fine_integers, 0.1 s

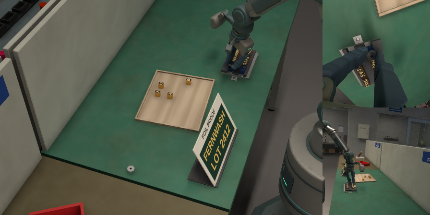R 345 -380 48, 14 -17 -98, 63 -74 22, 22. Base. Camera 547 1064 1225, 3 -71 -70, -100 -2 -3
34471,-38023,4795,27513,10067,1142,2211,0,0,0

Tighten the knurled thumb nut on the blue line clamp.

34099,-38240,4649,28886,4369,490,1253,-4,-4,0
